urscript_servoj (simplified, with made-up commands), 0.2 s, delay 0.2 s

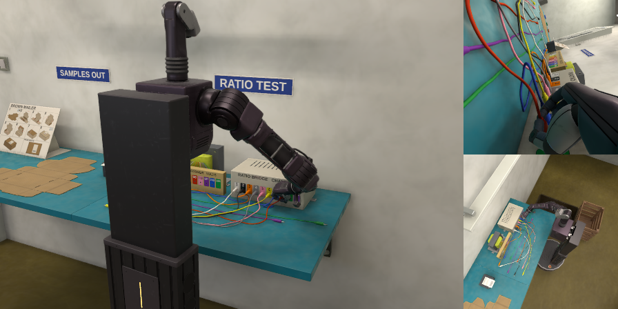R joints 35 35 -56 57 -56 42 49, 540 -141 38, 53 23 -82, -7 97 23, 0, tips 16 32 88, 16 44 90, 6 38 53, -8 35 48, -18 34 43. Torso joints 791. Base. Camera -936 -717 724, 84 46 -30, 48 -88 0
servoj([0.6127, 0.6043, -0.9688, 0.9983, -0.9845, 0.7281, 0.8606])
rq_move(255)
set_thumb([0.016, 0.032, 0.088])
set_index([0.016, 0.044, 0.090])
set_middle([0.006, 0.038, 0.053])
set_ring([-0.008, 0.035, 0.048])
set_little([-0.018, 0.034, 0.043])
set_torso([0.791])
set_base([0.000, 0.000, 0.0000])

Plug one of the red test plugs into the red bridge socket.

servoj([0.6233, 0.5843, -0.9614, 0.9569, -0.9781, 0.7422, 0.8405])
rq_move(253)
set_thumb([0.019, 0.054, 0.073])
set_index([0.021, 0.022, 0.072])
set_ring([-0.009, 0.036, 0.047])
set_little([-0.018, 0.035, 0.043])
set_base([0.000, 0.000, -0.0001])
